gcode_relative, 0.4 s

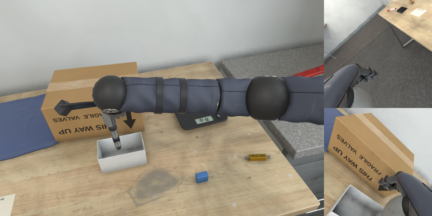R 628 -599 131, 0 1 -100, 1 -100 -1, 96, tips 15 -12 123, 21 106 124, 4 106 125, -13 107 122, -28 104 102. L 437 -64 281, 0 0 -100, -100 0 0, 96, tips 15 12 123, 21 -106 124, 4 -106 125, -13 -107 122, -28 -104 102. Camera 590 -92 619, -14 -75 -65, -97 23 -5

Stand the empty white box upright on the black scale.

T1 G91 G1 X0.6 Y0.0 Z-5.1
